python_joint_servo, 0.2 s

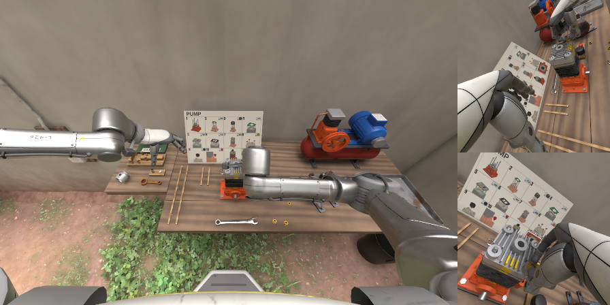R joints 44 35 -70 127 15 -102 92, 528 -69 218, 1 0 -100, 99 -11 0, 1, tips 18 39 122, 20 64 123, 7 48 68, -11 47 60. L joints 69 80 -90 129 60 -30 26, 548 235 280, 0 0 -100, -62 79 0, 104, tips 9 10 133, 25 -111 135, 7 -113 136, -11 -113 132. Torso joints 845. Base. Head 0 49. Camera 134 1 781, 66 0 -75, 0 -100 0
right.servo_j([0.760, 0.614, -1.228, 2.219, 0.257, -1.774, 1.603])
right.gripper.move(0.001)
right.move_thumb(0.018, 0.039, 0.122)
right.move_index(0.020, 0.064, 0.123)
right.move_middle(0.007, 0.048, 0.068)
right.move_ring(-0.011, 0.047, 0.060)
left.servo_j([1.198, 1.398, -1.579, 2.253, 1.044, -0.528, 0.454])
left.gripper.move(0.104)
left.move_thumb(0.009, 0.010, 0.133)
left.move_index(0.025, -0.111, 0.135)
left.move_middle(0.007, -0.113, 0.136)
left.move_ring(-0.011, -0.113, 0.132)
torso.move(0.845)
base.move(0.000, 0.000, 0.000)
head.move(0.001, 0.850)

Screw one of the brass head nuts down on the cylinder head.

right.servo_j([0.758, 0.614, -1.230, 2.217, 0.251, -1.768, 1.605])
right.gripper.move(0.000)
right.move_thumb(0.018, 0.043, 0.120)
right.move_index(0.020, 0.059, 0.121)
left.gripper.move(0.103)
left.move_index(0.025, -0.112, 0.135)
